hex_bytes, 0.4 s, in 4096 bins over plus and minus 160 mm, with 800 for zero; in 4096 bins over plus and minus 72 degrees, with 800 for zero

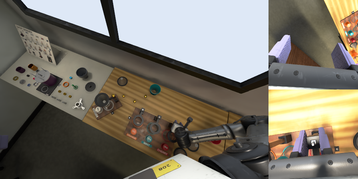R 316 798 40, 23 83 50, 91 0 -42, 26. L -438 340 -52, 0 100 0, 94 0 34, 94. Base. Head -20 69. Camera 962, 0 93 36, 100 0 0

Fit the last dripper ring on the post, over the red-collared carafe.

7FF7FB805800800800941800800800800800800000800800800800800
